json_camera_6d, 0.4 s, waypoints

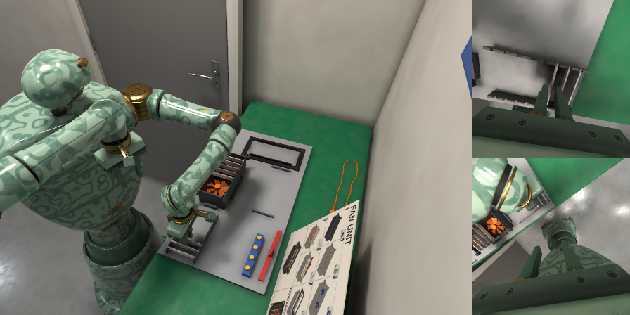R -285 55 830, 2 70 71, -68 53 -51, 40. L -156 254 971, 0 71 71, -37 66 -66, 13. Camera 918, -1 -71 -71
{"right": {"position": [-0.285, 0.055, 0.830], "rotation": [0.731, 0.477, -0.488, -0.682, 0.527, -0.507], "gripper": 0.040}, "left": {"position": [-0.156, 0.254, 0.971], "rotation": [0.928, 0.263, -0.263, -0.371, 0.658, -0.655], "gripper": 0.013}}

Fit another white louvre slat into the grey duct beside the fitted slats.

{"right": {"position": [-0.285, 0.055, 0.830], "rotation": [0.734, 0.477, -0.484, -0.679, 0.522, -0.515], "gripper": 0.040}, "left": {"position": [-0.155, 0.262, 0.980], "rotation": [0.928, 0.262, -0.264, -0.372, 0.660, -0.653], "gripper": 0.013}}
